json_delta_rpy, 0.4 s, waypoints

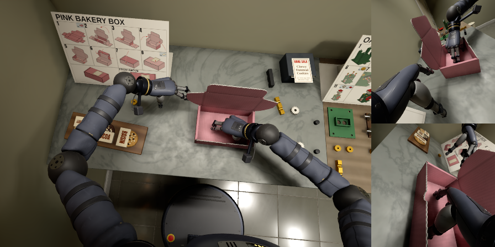R 468 -4 16, 2 3 -100, 42 91 3, 96, tips 15 -9 123, 23 106 124, 7 102 126, -10 41 66, -21 40 59. L 560 219 101, -5 -29 -96, -35 90 -25, 96, tips 15 12 123, 23 -101 126, 7 -106 125, -10 -40 66, -21 -39 59. Base. Camera 245 155 947, 26 1 -97, 10 -100 1

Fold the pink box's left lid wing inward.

{"right": {"position": {"x": -2.0, "y": -4.7, "z": -11.4}, "rotation": {"roll": -1.6, "pitch": 1.3, "yaw": 0.0}, "grip": 0.99, "thumb": {"thumb_x": 0.2, "thumb_y": 1.2, "thumb_z": -0.5}, "index": {"index_x": -0.1, "index_y": 0.1, "index_z": 0.0}, "middle": {"middle_x": -1.0, "middle_y": 1.8, "middle_z": 0.8}, "ring": {"ring_x": 0.0, "ring_y": 0.2, "ring_z": 0.2}, "little": {"little_x": -0.5, "little_y": 0.0, "little_z": -0.7}}, "left": {"position": {"x": -57.7, "y": -25.8, "z": 0.0}, "rotation": {"roll": -1.1, "pitch": 5.6, "yaw": 13.4}, "thumb": {"thumb_x": 0.0, "thumb_y": -0.3, "thumb_z": 0.0}, "index": {"index_x": 1.0, "index_y": -6.4, "index_z": -2.2}, "middle": {"middle_x": 0.0, "middle_y": 0.5, "middle_z": 0.4}, "ring": {"ring_x": 0.0, "ring_y": -0.1, "ring_z": -0.5}, "little": {"little_x": 0.0, "little_y": -0.1, "little_z": -0.3}}}
